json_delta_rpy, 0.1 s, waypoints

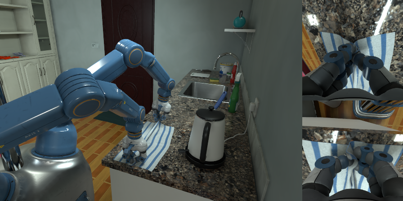R 261 308 16, 0 1 -100, -100 0 0, 0, tips 0 -9 109, 15 10 112, -15 10 112. L 253 639 59, -16 0 -99, 99 0 -16, 0, tips 0 8 116, 17 -6 119, -17 -6 119. Camera 571 -297 551, -34 87 -36, 93 37 2

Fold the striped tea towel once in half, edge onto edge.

{"right": {"position": {"x": 0.6, "y": -1.8, "z": -4.0}, "rotation": {"roll": -0.4, "pitch": 2.7, "yaw": 0.0}, "thumb": {"thumb_x": 0.0, "thumb_y": 1.7, "thumb_z": -0.2}, "index": {"index_x": 0.0, "index_y": -2.0, "index_z": -0.1}, "middle": {"middle_x": -0.1, "middle_y": -1.5, "middle_z": -0.2}}, "left": {"position": {"x": 0.0, "y": 0.6, "z": -0.7}, "thumb": {"thumb_x": 0.0, "thumb_y": -16.6, "thumb_z": -12.7}, "index": {"index_x": -2.5, "index_y": 11.9, "index_z": -7.7}, "middle": {"middle_x": 2.0, "middle_y": 12.5, "middle_z": -7.3}}}
